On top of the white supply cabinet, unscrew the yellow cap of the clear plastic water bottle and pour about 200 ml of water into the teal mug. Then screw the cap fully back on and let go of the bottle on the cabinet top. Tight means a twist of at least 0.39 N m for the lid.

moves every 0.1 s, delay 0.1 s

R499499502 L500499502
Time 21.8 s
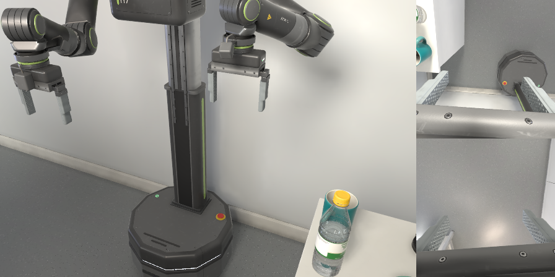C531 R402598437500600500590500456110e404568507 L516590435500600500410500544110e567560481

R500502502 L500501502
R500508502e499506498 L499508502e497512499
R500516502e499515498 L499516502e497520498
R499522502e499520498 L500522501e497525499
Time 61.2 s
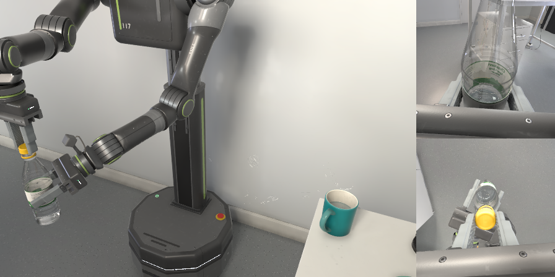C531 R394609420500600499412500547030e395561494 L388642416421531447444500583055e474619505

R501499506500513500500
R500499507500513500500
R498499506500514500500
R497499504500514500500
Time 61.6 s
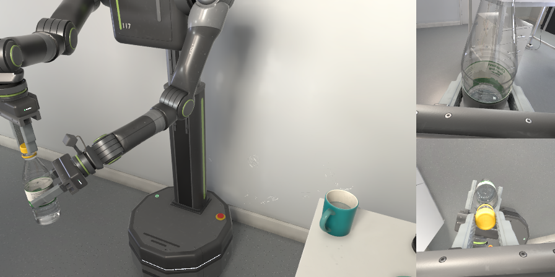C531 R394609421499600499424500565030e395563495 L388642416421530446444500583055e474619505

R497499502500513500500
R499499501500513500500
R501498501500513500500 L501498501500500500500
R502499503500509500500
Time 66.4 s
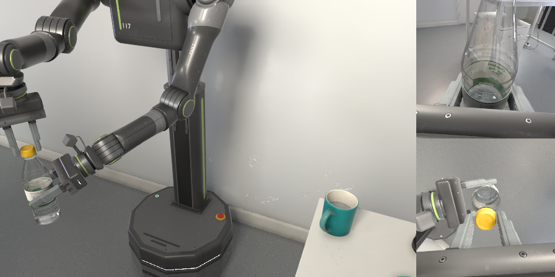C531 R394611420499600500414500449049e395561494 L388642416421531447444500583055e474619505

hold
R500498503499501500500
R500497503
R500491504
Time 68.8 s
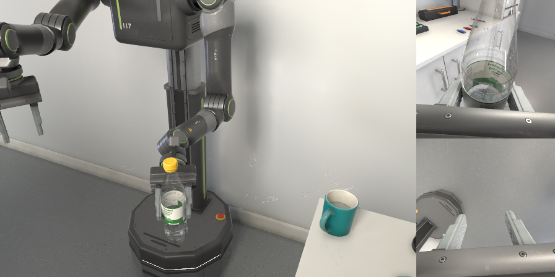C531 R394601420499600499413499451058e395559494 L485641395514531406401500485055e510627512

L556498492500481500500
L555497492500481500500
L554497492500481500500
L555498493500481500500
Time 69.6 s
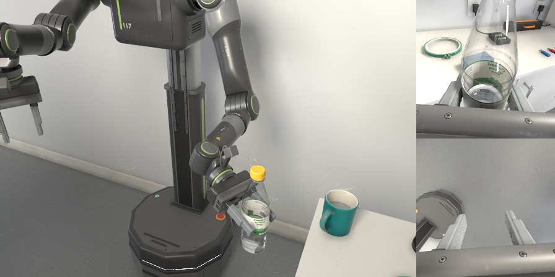C531 R394601420499600499413499451058e395559494 L534640387563531429425499434055e527618495

L553498495501482500500
L553497495500481500500
L552497495500482500500
L547500496500483500500
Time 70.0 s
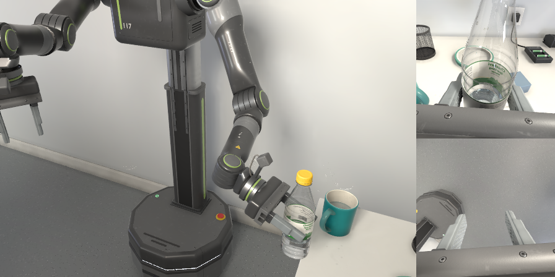C531 R394601420499600499413499451058e394559494 L558640384581530449447500415055e531610483

L540504497500485500500
L528510499500490500500
L516516501500494500500
L506517503
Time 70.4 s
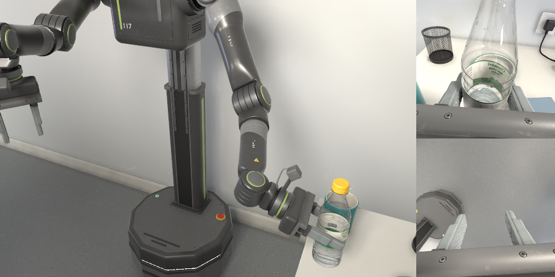C531 R394601420499600499413499451058e394559494 L573645382588530464462500407055e528603472

L500515503500500501500
L498510503
L498504503
hold
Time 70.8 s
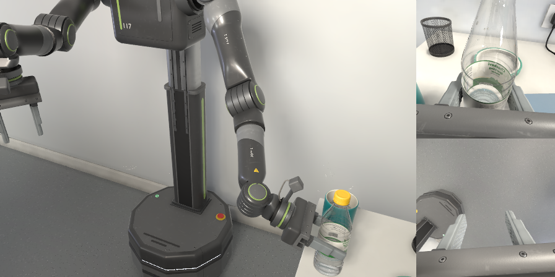C531 R394601420499600499413499451058e394559494 L573650382588530464462500407055e524601469

L499498503500500500536
hold
hold
hold
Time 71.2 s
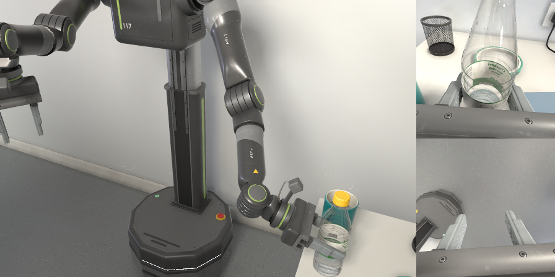C531 R394601420499600499413499451058e394559494 L573651382588530464462500407058e524601469

hold
hold
hold
hold
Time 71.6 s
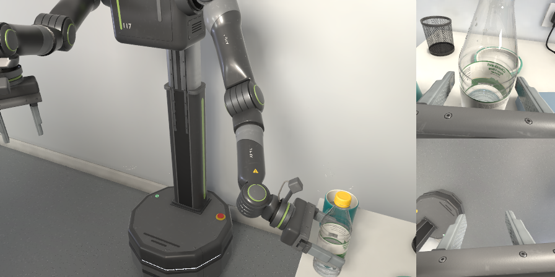C531 R394601420499600499413499451058e394559494 L573651382588530464462500407091e524601469

hold
hold
hold
hold
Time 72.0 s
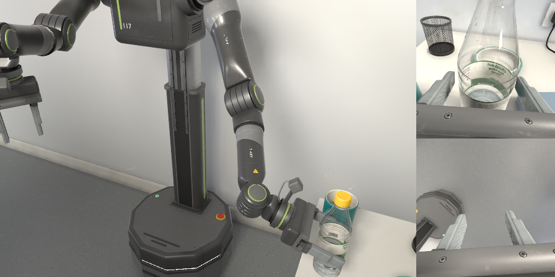C531 R394601420499600499413499451058e394559494 L573651382588530464462500407091e524601469

L499496503
L499496504
hold
hold
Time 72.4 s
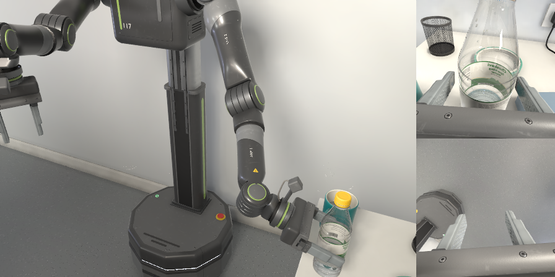C531 R394601420499600499413499451058e394559494 L572650383588531464462500407091e524602470

L499497503
L495495505
L488492508
L479487511
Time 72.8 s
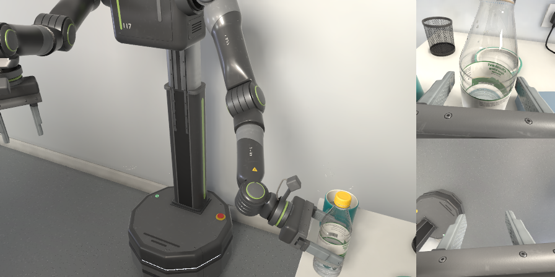C531 R394601420499600500413499451058e394559494 L570649384588531464462500407091e525604472

L470483514
L463480517
L458479519
L460479518
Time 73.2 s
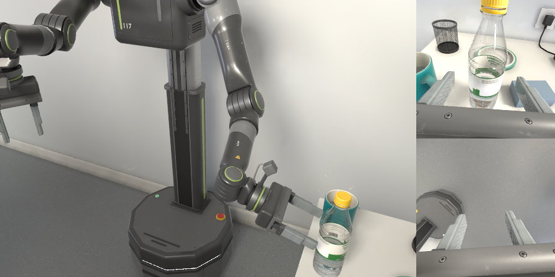C531 R394601420499600499413499451058e394559494 L554641390588531464462500408091e525611481

L465481516
L473485512
L482490508
L492495505
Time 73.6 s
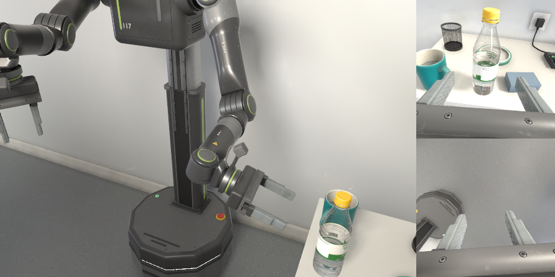C531 R394601420499600499413499451058e394559494 L542635395588531464462500407091e520614484

hold
L500499502
hold
hold
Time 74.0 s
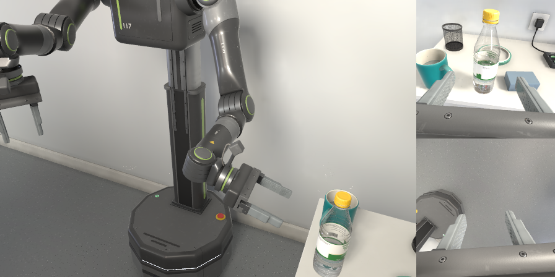C531 R394601420499600499413499451058e395559494 L542635396588531464462500407091e520614484

hold
L499499500
L499500500
hold
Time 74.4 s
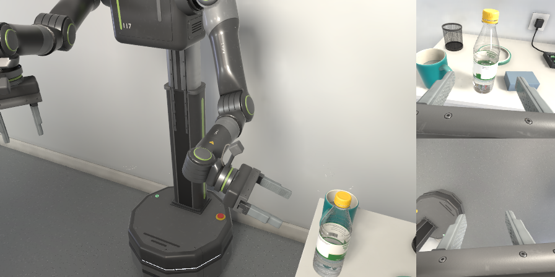C531 R394601420499600499413499451058e395559494 L542635395588530464462500407091e520614484

hold
L500498501
hold
hold
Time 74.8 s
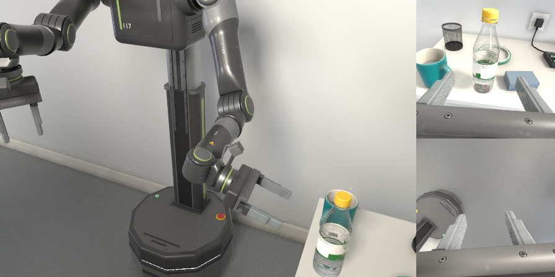C531 R394601420499600499413499451058e395559494 L542635395588530464462500407091e520614484

hold
hold
hold
hold
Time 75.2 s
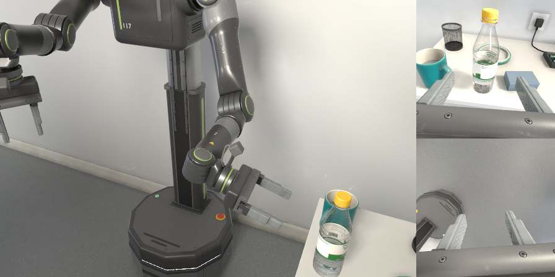C531 R394601420499600499413499451058e395559494 L542635395588530464462500407091e520614484

hold
hold
hold
hold
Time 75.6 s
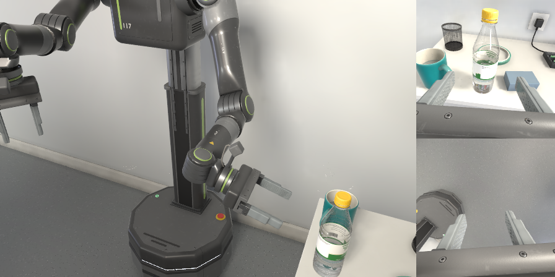C531 R394601420499600499413499451058e395559494 L542635395588530464462500407091e520614484

hold
hold
hold
hold
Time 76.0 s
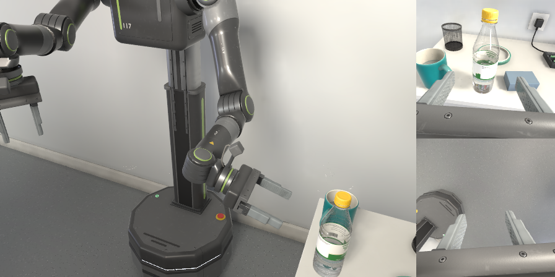C531 R394601420499600499413499451058e395559494 L542635395588530464462500407091e520614484

done
